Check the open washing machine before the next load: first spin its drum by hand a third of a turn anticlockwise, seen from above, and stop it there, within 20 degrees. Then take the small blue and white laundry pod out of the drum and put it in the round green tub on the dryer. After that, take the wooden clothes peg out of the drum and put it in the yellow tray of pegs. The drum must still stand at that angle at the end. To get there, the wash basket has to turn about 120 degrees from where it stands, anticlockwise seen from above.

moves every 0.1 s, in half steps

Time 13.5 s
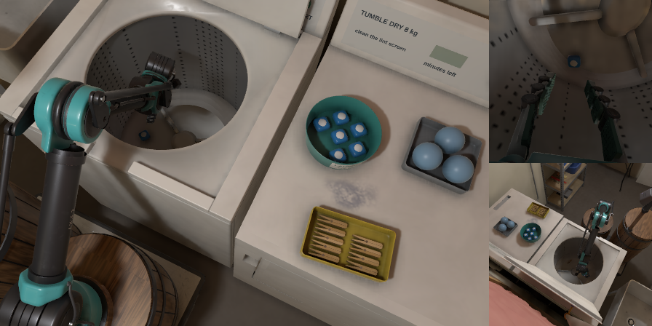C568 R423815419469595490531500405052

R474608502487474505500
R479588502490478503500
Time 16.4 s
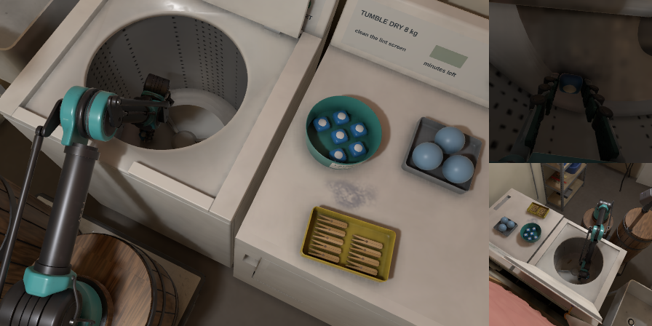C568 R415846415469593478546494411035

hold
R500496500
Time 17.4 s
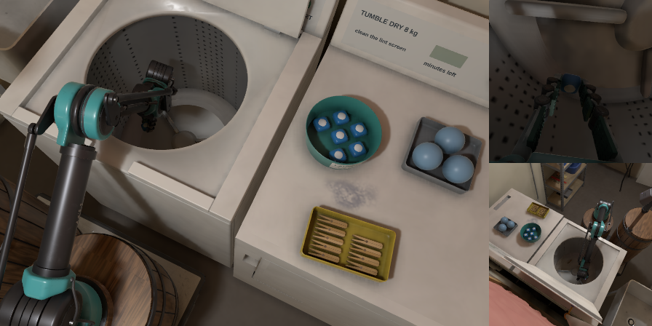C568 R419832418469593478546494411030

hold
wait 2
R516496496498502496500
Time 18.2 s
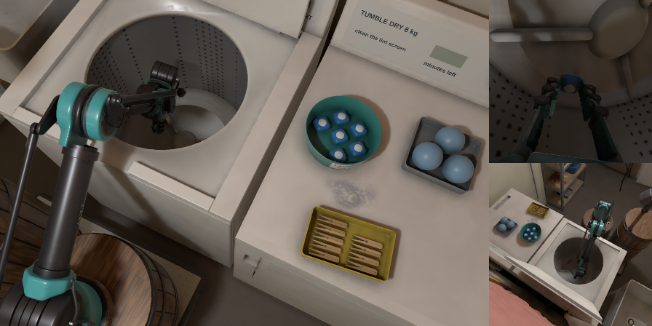C568 R431831416480595478536486408030

R609492476495524460500
R614492473499526458500
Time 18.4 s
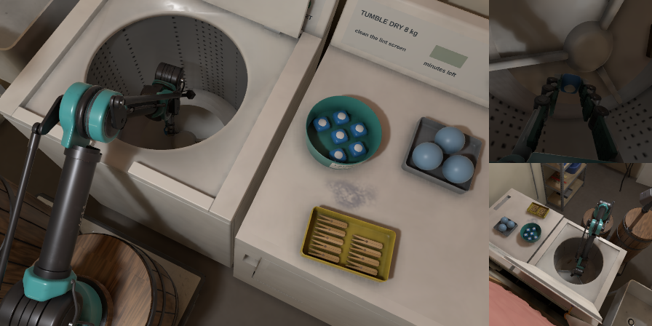C568 R443831413491597477526480405030

R614492473500528457500
R615492475500528457500
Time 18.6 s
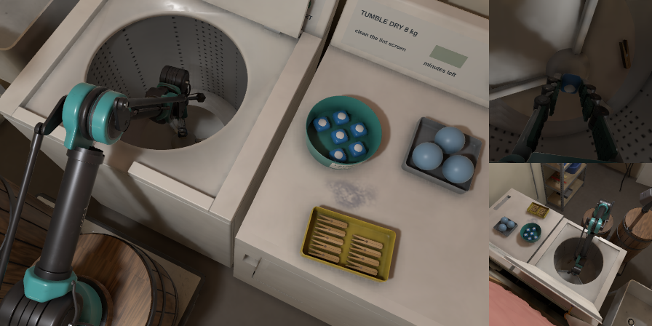C568 R455830410503597478512478403030

R615492475503526458500
R604492476505524461500
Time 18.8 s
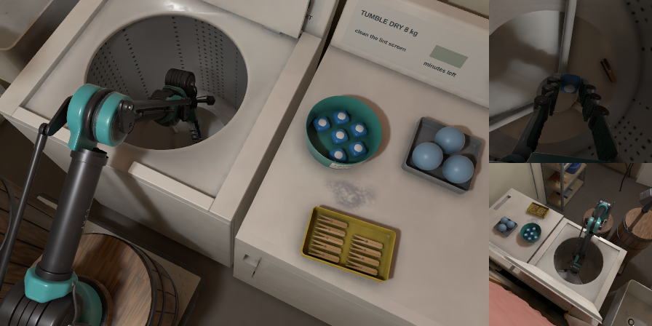C568 R467830408515596478500477403030

R591492480505520466500
R567494486504514473500
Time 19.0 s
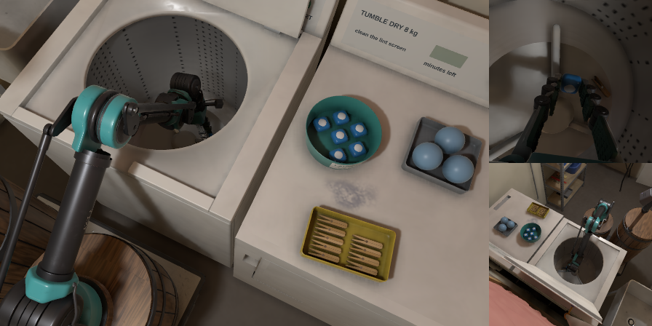C568 R477829406525594478489480403030

R545496488504510482500
R524496494502506490500
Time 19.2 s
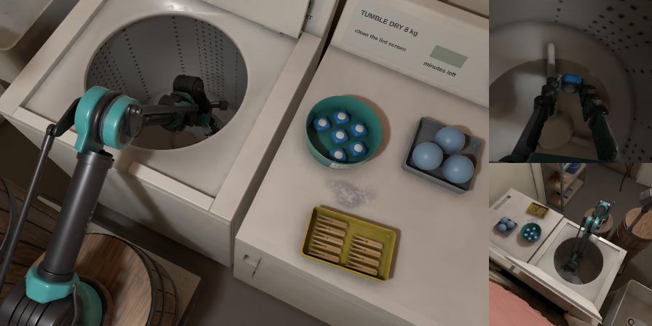C568 R482829404530593478484482403030

R508496498500502496500
R498498501
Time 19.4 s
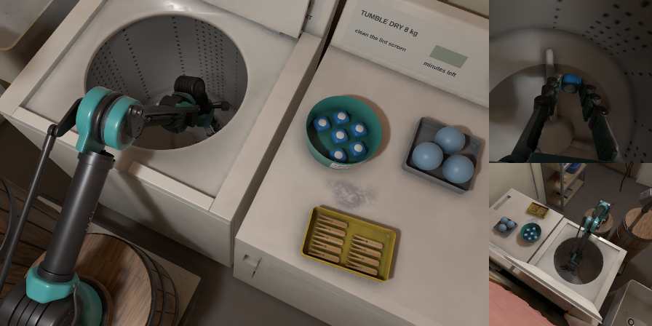C568 R484829404532592478483482403030

R497498499
hold
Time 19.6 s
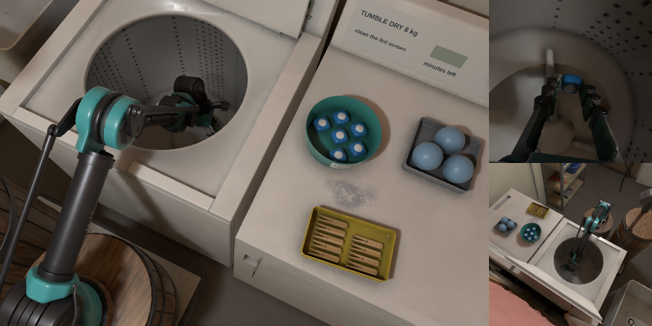C568 R484829404532592478483482403030

hold
R504510495
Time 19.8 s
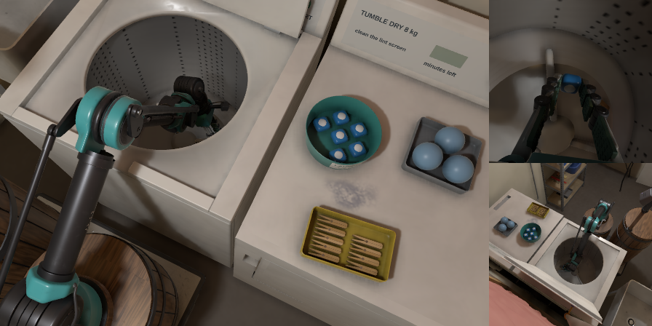C568 R484829404532592478483482403030

R509526491
R515542486
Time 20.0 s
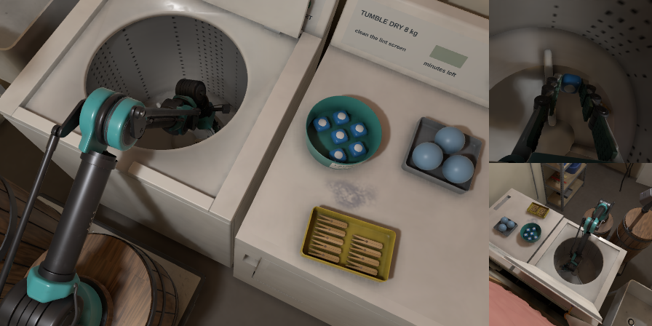C568 R485833403532592478483482403030

R518550482
R517546485
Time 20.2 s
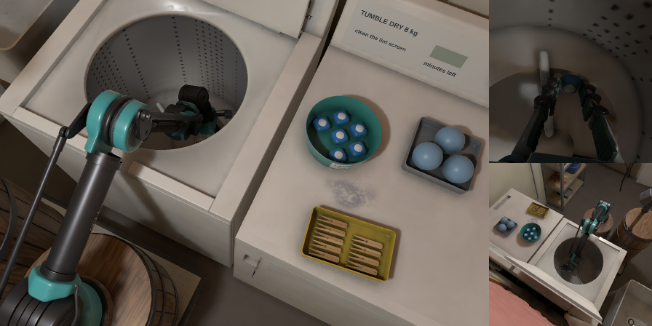C568 R487839401532592478483482403030

R512534489
R505516497
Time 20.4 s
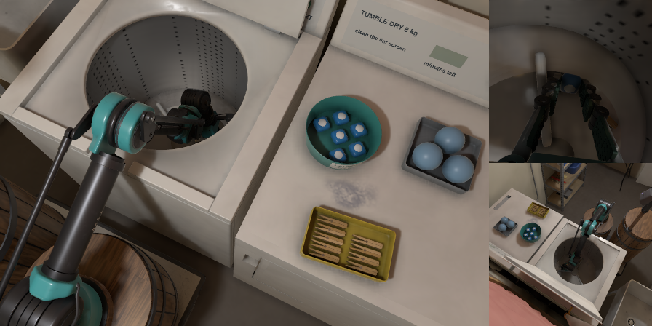C568 R488843400532592478483482403030

R501502506
R498496514500498500500
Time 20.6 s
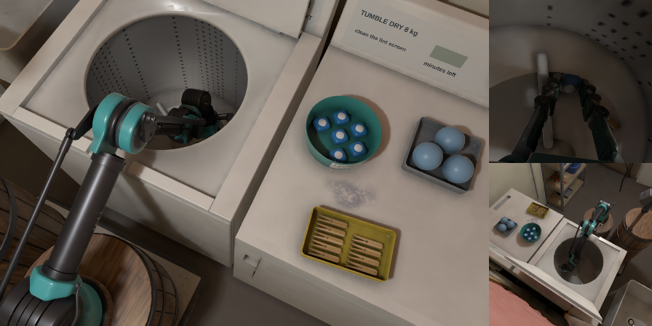C568 R488843401532592478483482403030

R499496521501492502500
R501498529502480504500
